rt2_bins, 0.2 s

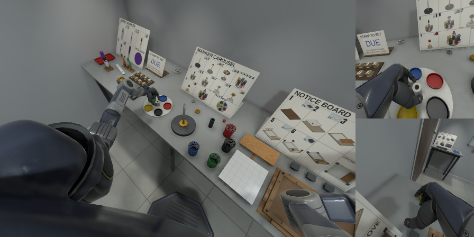R 456 -688 132, 41 -10 -91, -23 -97 0, 44, tips 15 6 125, 15 87 126, 6 44 74, -10 40 66, -21 39 60. L 612 392 40, 1 -43 -90, -100 -4 1, 23, tips 15 -20 124, 15 -73 126, 6 -43 74, -10 -40 66, -21 -39 60. Base. Camera 102 28 680, 55 23 -81, 39 -92 0

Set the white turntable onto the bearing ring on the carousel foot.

0 128 128 128 128 128 128 139 128 128 128 128 128 128 128 128 128 128 128 128 128 128 128 128 128 126 130 127 128 196 128 128 128 128 128 128 128 128 128 128 128 128 128 128 128 128 128 128
